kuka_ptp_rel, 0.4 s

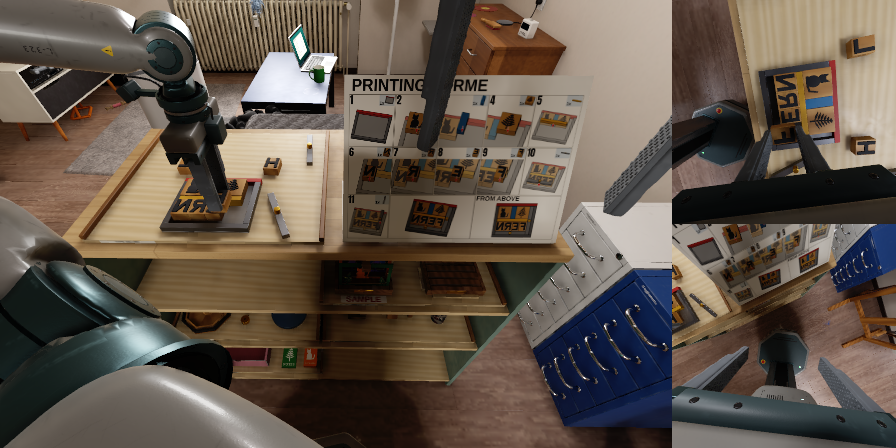R joints 127 11 -75 106 -49 98 -77, 360 42 333, 0 0 -100, 0 -100 0, 128. L joints 12 111 -14 132 -75 77 -21, 357 482 78, -1 1 -100, 83 56 0, 43. Torso joints 626. Base. Camera 120 47 471, 56 38 -73, 56 -83 0

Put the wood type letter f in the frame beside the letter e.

R: PTP_REL {A1 -0.03, A2 0.01, A3 -0.02, A4 -0.04, A5 -0.02, A6 0.02, A7 -0.05}
L: PTP_REL {A1 -1.62, A2 -0.99, A3 0.81, A4 0.25, A5 -1.34, A6 -0.16, A7 0.99}
L: GRIP(40.2)
